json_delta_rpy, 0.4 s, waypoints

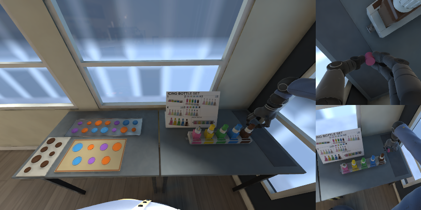R 796 -590 858, 0 -1 -100, 38 93 -1, 14, tips 0 -18 175, 15 19 177, -15 17 177. Base. Camera 139 10 1520, 73 17 -66, 23 -97 -1

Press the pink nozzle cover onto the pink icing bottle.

{"arm": {"position": {"x": -6.6, "y": 140.4, "z": 50.1}, "rotation": {"roll": -0.1, "pitch": 0.5, "yaw": 0.0}, "grip": 0.00, "thumb": {"thumb_x": 0.0, "thumb_y": 32.1, "thumb_z": -16.9}, "index": {"index_x": 0.0, "index_y": -29.0, "index_z": -13.0}, "middle": {"middle_x": 0.0, "middle_y": -25.7, "middle_z": -11.6}}}
